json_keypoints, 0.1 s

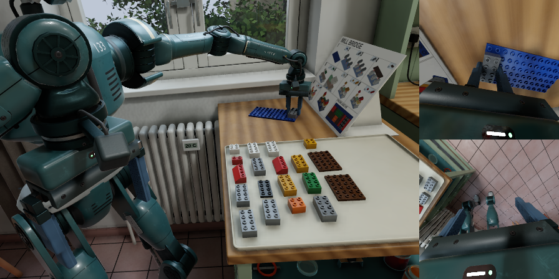R 375 -180 1075, 0 0 -100, 0 -100 0, 110. L 357 700 875, 1 1 -100, -100 -6 -1, 30. Base. Camera 636 -314 1315, -50 73 -47, 84 53 -9
{"right": {"points": [375.4, -180.1, 1195.4, 375.5, -114.8, 1075.5, 375.5, -244.8, 1075.3]}, "left": {"points": [356.8, 699.0, 995.1, 332.3, 698.2, 874.9, 382.5, 701.0, 875.2]}, "base": [0.0, 0.0, 0.000]}

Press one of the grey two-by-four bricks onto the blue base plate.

{"right": {"points": [376.4, -178.3, 1195.4, 376.4, -113.3, 1075.4, 376.4, -243.3, 1075.3]}, "left": {"points": [357.7, 700.3, 992.6, 346.9, 699.2, 872.6, 368.1, 700.2, 872.5]}, "base": [-0.1, 0.1, 0.000]}
